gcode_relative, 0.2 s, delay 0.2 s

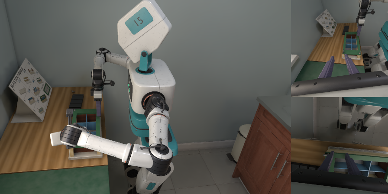R 312 -151 108, 0 0 -100, 3 100 0, 48. L 444 284 287, 20 -74 -64, -97 -26 0, 44. Base. Camera 291 1126 1004, -17 -84 -52, -98 16 7

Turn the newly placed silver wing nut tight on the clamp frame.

T1 G91 G1 X8.7 Y-6.3 Z-0.3 A0.0 B0.1 C4.3 S48.0
